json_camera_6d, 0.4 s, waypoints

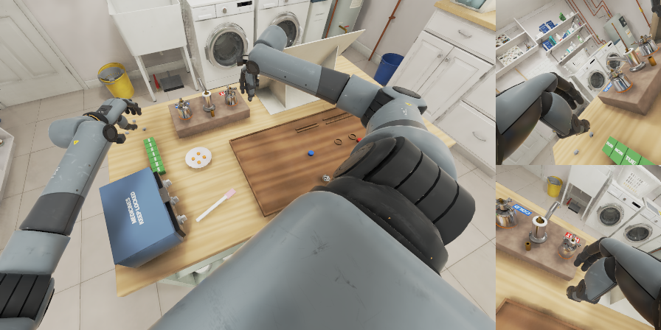R 0 -269 753, -8 70 71, -32 -70 64, 42, tips 17 20 124, 26 78 125, 6 79 125, -13 40 67. L -389 -158 687, 4 10 99, -8 99 -10, 32, tips 17 -23 124, 26 -71 125, 6 -71 124, -15 -71 121. Base. Head -40 57. Camera 634, 0 -55 -83
{"right": {"position": [0.000, -0.269, 0.753], "rotation": [-0.945, 0.179, -0.275, -0.319, -0.696, 0.643], "gripper": 0.042, "thumb": [0.017, 0.020, 0.124], "index": [0.026, 0.078, 0.125], "middle": [0.006, 0.079, 0.125], "ring": [-0.013, 0.040, 0.067]}, "left": {"position": [-0.389, -0.158, 0.687], "rotation": [0.996, 0.079, -0.048, -0.083, 0.992, -0.097], "gripper": 0.032, "thumb": [0.017, -0.023, 0.124], "index": [0.026, -0.071, 0.125], "middle": [0.006, -0.071, 0.124], "ring": [-0.015, -0.071, 0.121]}, "base": [0.000, 0.000, 0.000], "head": [-0.703, 0.987]}

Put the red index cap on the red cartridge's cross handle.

{"right": {"position": [0.089, -0.241, 0.755], "rotation": [-0.998, -0.020, -0.064, -0.028, -0.745, 0.666], "gripper": 0.029, "thumb": [0.018, 0.029, 0.122], "index": [0.026, 0.069, 0.124], "middle": [0.006, 0.069, 0.124], "ring": [-0.013, 0.040, 0.066]}, "left": {"position": [-0.389, -0.158, 0.687], "rotation": [0.996, 0.077, -0.044, -0.081, 0.992, -0.097], "gripper": 0.032, "thumb": [0.017, -0.022, 0.124], "index": [0.026, -0.071, 0.125], "middle": [0.006, -0.071, 0.125], "ring": [-0.015, -0.071, 0.121]}, "base": [0.000, 0.000, 0.001], "head": [-0.698, 0.981]}
